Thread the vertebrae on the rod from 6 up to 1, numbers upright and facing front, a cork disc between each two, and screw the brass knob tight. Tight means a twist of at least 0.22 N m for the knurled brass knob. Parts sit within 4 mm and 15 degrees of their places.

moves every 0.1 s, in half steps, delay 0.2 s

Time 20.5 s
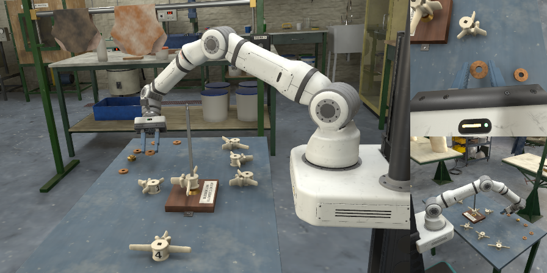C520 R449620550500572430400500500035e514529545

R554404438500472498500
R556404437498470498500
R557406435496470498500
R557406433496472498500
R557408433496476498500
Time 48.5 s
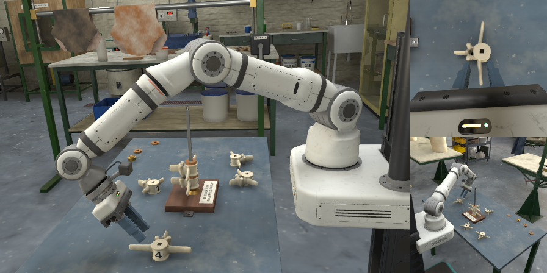C520 R461629433557582498496500400032e503534461

R498546502
R498540500500500500490
R500528500
R500516500
R500506500
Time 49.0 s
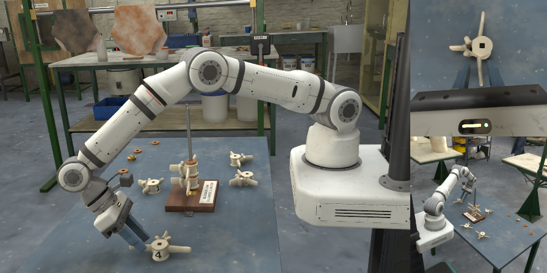C520 R460637433558582498496500400032e501539461

hold
R502500500500500500478
hold
hold
hold
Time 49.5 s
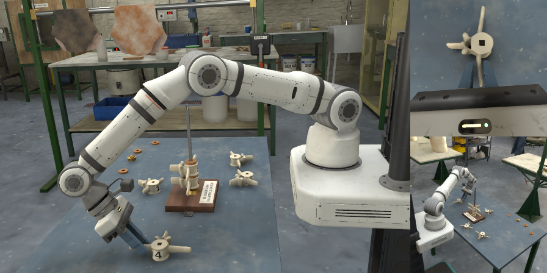C520 R460639433557582498496500400013e500540461

hold
hold
R500476500
R499450504500498500500
R496416516500484502500
R496396528498468504500
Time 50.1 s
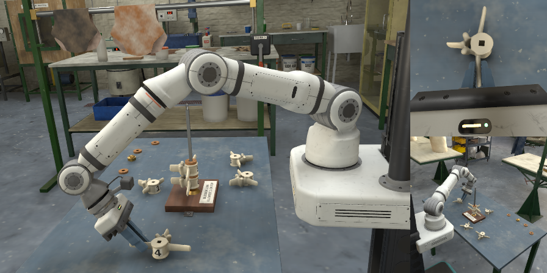C520 R460636433558582498496500400010e501539461

R497390538497452506500
R502396549497440506500
R505404555499434506500
R507408559499432504500
R510412562499432504500
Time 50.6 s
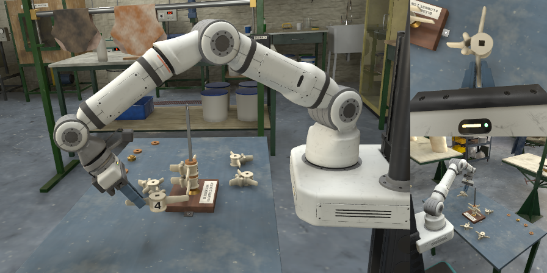C520 R460610443551585517534498406010e508523462

R512414566502432502500
R516418568504434501500
R517420571504434501500
R519424573504434501500
R521426575506434499500
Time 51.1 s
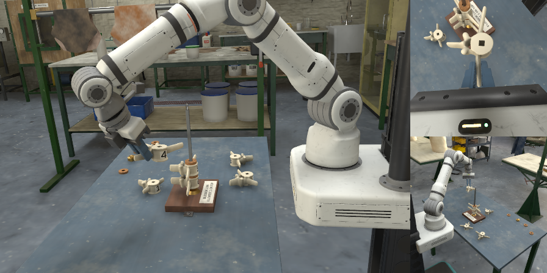C520 R462590458532586541578500438010e523503466

R525428576508436497500
R528430578506442497500
R538434585504458499500
R543440588504474499500
R538460567502488498500
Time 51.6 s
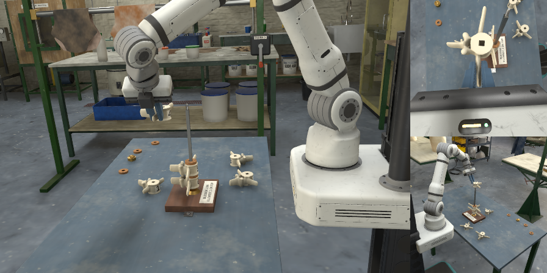C520 R469569480502583556600500495010e545485476

R527480542
R514494520
hold
hold
hold
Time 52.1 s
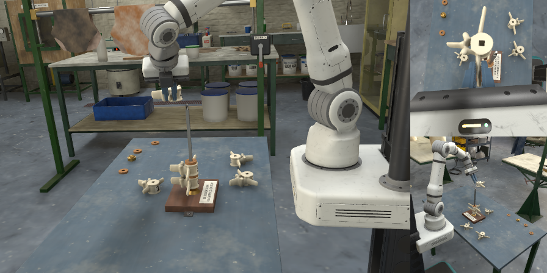C520 R477561493498582557600500503010e560478485

R510500497
R523500497500500502500
R531502494499500504500
R531504494
R525506495500500502500
R516508498
